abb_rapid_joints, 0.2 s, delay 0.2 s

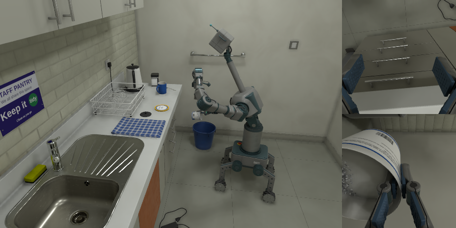R joints 21 43 -3 85 -163 1 -63, 634 -496 455, 97 -2 -24, 24 -1 97, 4. L joints 147 39 -76 100 120 -115 71, 490 166 932, 0 0 -100, 0 100 0, 96. Torso joints 44. Base. Camera 40 2049 1753, 31 -84 -45, -94 -34 -1
T_ROB_R: MoveAbsJ [21.3,42.6,-3.3,85.0,-163.3,0.7,-63.4], vmax, fine, tool0;
T_ROB_R: g_MoveTo 4.5;
T_ROB_L: MoveAbsJ [146.9,38.8,-76.4,100.1,119.6,-115.0,70.8], vmax, fine, tool0;
T_ROB_L: g_MoveTo 96.0;
Set_torso [44.1];
Set_base [0.0,0.0,0.0];

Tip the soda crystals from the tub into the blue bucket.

T_ROB_R: MoveAbsJ [19.3,35.4,0.3,78.5,-158.7,-20.9,-74.4], vmax, fine, tool0;
T_ROB_R: g_MoveTo 0.0;
T_ROB_L: MoveAbsJ [147.1,38.7,-76.3,100.1,119.6,-115.1,70.9], vmax, fine, tool0;
Set_base [0.1,0.0,0.0];
